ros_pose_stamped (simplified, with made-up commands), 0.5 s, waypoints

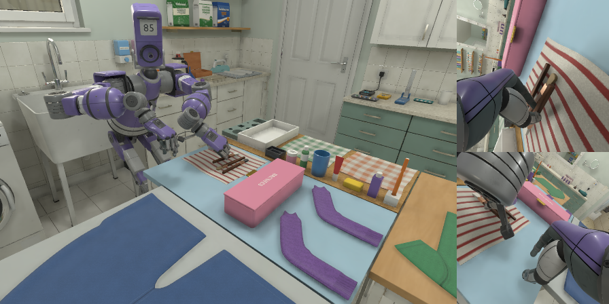R 578 -239 92, 3 7 -100, 96 27 5, 17, tips 15 24 125, 15 69 126, 7 43 74, -10 40 66. L 674 -30 31, 3 57 -82, -100 3 -2, 1, tips 15 -34 125, 16 -57 126, 7 -44 66, -10 -42 59. Base. Camera 1329 -759 542, -59 68 -45, 75 66 3
right_pose: {position: {x: 0.5780, y: -0.2391, z: 0.0922}, orientation: {x: -0.604, y: -0.796, z: -0.037, w: 0.007}}
right_gripper: {position: 0.0170}
right_thumb: {thumb_x: 0.0151, thumb_y: 0.0241, thumb_z: 0.1247}
right_index: {index_x: 0.0153, index_y: 0.0693, index_z: 0.1259}
right_middle: {middle_x: 0.0066, middle_y: 0.0429, middle_z: 0.0738}
right_ring: {ring_x: -0.0101, ring_y: 0.0399, ring_z: 0.0655}
left_pose: {position: {x: 0.6742, y: -0.0298, z: 0.0309}, orientation: {x: -0.665, y: 0.683, z: 0.203, w: 0.222}}
left_gripper: {position: 0.0014}
left_thumb: {thumb_x: 0.0148, thumb_y: -0.0342, thumb_z: 0.1246}
left_index: {index_x: 0.0164, index_y: -0.0575, index_z: 0.1258}
left_middle: {middle_x: 0.0066, middle_y: -0.0437, middle_z: 0.0663}
left_ring: {ring_x: -0.0100, ring_y: -0.0415, ring_z: 0.0588}
base: {forward: 0.0000, left: 0.0000, turn_left: 0.000}

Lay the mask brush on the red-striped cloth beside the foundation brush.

right_pose: {position: {x: 0.5780, y: -0.2391, z: 0.0922}, orientation: {x: -0.604, y: -0.796, z: -0.033, w: 0.006}}
right_gripper: {position: 0.0168}
right_thumb: {thumb_x: 0.0152, thumb_y: 0.0241, thumb_z: 0.1247}
right_index: {index_x: 0.0152, index_y: 0.0692, index_z: 0.1258}
right_middle: {middle_x: 0.0066, middle_y: 0.0430, middle_z: 0.0740}
right_ring: {ring_x: -0.0101, ring_y: 0.0400, ring_z: 0.0651}
left_pose: {position: {x: 0.6742, y: -0.0298, z: 0.0169}, orientation: {x: -0.664, y: 0.684, z: 0.201, w: 0.224}}
left_gripper: {position: 0.0000}
left_thumb: {thumb_x: 0.0160, thumb_y: -0.0405, thumb_z: 0.1232}
left_index: {index_x: 0.0169, index_y: -0.0512, index_z: 0.1235}
left_middle: {middle_x: 0.0066, middle_y: -0.0446, middle_z: 0.0664}
left_ring: {ring_x: -0.0101, ring_y: -0.0415, ring_z: 0.0589}
base: {forward: 0.0004, left: -0.0001, turn_left: 0.000}
